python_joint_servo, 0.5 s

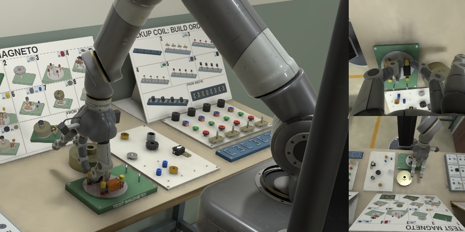R joints -35 38 -31 113 23 38 -22, 570 78 60, 7 -1 -100, 99 -9 7, 17, tips 0 -21 176, 30 119 162, 0 19 178, -30 121 160. Torso joints 789. Camera -412 871 778, 62 -68 -40, -70 -71 11
arm.servo_j([-0.603, 0.667, -0.533, 1.975, 0.405, 0.665, -0.384])
arm.gripper.move(0.017)
arm.move_thumb(0.000, -0.021, 0.176)
arm.move_index(0.030, 0.119, 0.162)
arm.move_middle(0.000, 0.019, 0.178)
arm.move_ring(-0.030, 0.121, 0.160)
torso.move(0.789)

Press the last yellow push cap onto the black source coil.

arm.servo_j([-0.591, 0.679, -0.546, 1.906, 0.362, 0.732, -0.382])
arm.gripper.move(0.018)
arm.move_index(0.030, 0.125, 0.157)
arm.move_ring(-0.030, 0.124, 0.158)
